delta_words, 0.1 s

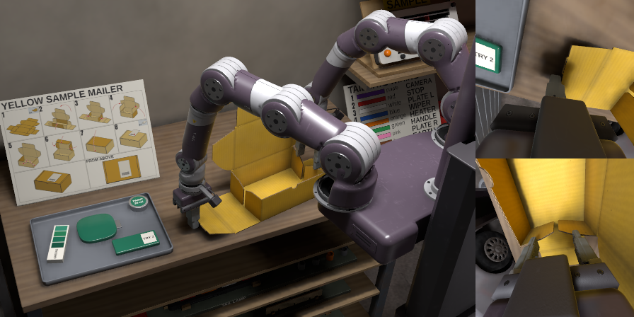R 246 1109 1500, 1 100 -1, -58 1 81, 69. L -88 1172 1274, 1 100 0, 82 -1 57, 0. Base. Camera 2050, 2 60 80, 100 -3 0

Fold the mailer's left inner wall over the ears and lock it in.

R right 1 down 9 tipaway 0 open 1 L right 10 up 16 away 8 tipaway 0 B500500500
